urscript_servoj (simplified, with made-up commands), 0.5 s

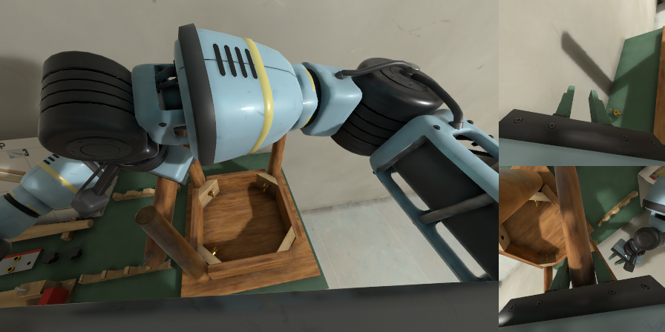R joints 120 -8 -81 98 73 -98 123, 404 140 339, 42 9 -90, 29 93 22, 36. L joints 79 46 -63 83 75 -22 116, 698 218 206, 74 -53 -40, -60 -27 -75, 28. Torso joints 443. Base. Camera 171 -3 613, 66 -3 -75, -5 -100 0
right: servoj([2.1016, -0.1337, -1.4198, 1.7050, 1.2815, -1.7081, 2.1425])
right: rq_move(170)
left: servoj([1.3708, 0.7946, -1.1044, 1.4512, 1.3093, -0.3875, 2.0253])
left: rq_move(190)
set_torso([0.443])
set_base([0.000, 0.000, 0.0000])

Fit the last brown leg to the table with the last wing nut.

right: servoj([2.1008, -0.1316, -1.4165, 1.7056, 1.2843, -1.7076, 2.1424])
right: rq_move(193)
left: servoj([0.9760, 0.5394, -0.6333, 1.4155, 0.5309, -0.5442, 2.5798])
set_base([0.000, 0.000, 0.0001])
